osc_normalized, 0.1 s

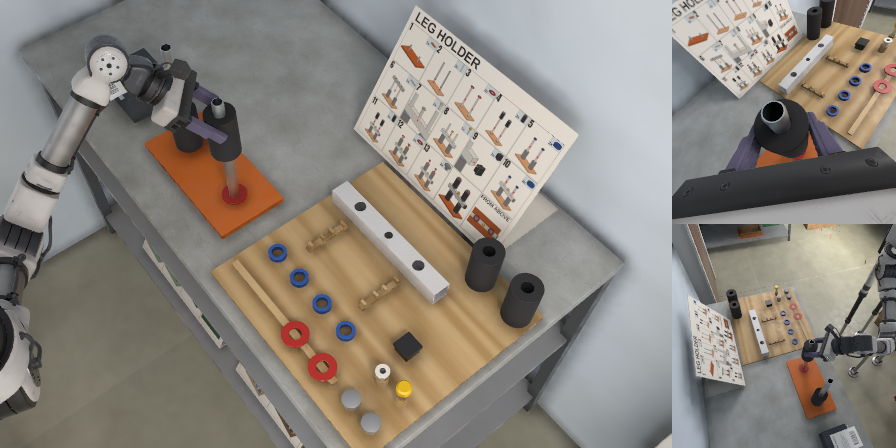R 771 224 1017, 54 -52 -66, -69 -72 -1, 57. Camera 324 -583 2039, 37 41 -83, 74 -67 0

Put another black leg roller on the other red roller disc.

[0.001, 0.000, -0.122, 0.000, 0.000, 0.000, 0.12]
